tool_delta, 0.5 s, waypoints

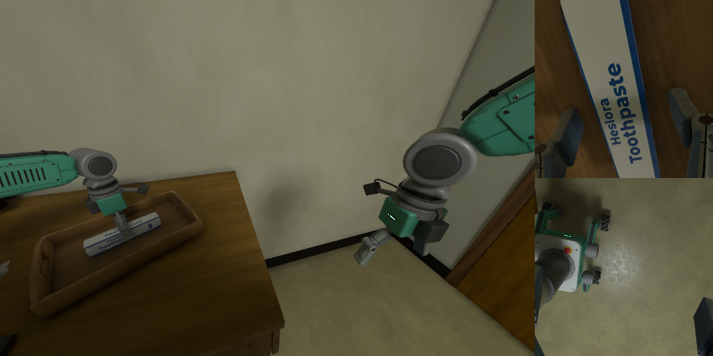R 248 310 242, 0 100 0, 99 0 16, 116. L -432 394 405, 0 100 0, 70 0 -71, 75. Base. Head -10 28. Camera 564, 0 47 88, 100 0 0

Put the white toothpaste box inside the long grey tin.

R500500500 L500500500500500500462 B500500500 E500500
